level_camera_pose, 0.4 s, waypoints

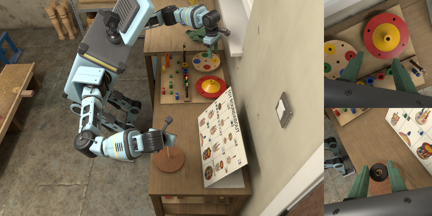R -33 947 596, 24 77 60, 93 1 -38, 33. L 233 929 1121, 13 99 -11, -61 -1 -79, 52. Base. Camera 1190, -5 78 62, 100 6 0
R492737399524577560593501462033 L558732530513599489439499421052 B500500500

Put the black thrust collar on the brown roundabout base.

R491774400524576561593501462000
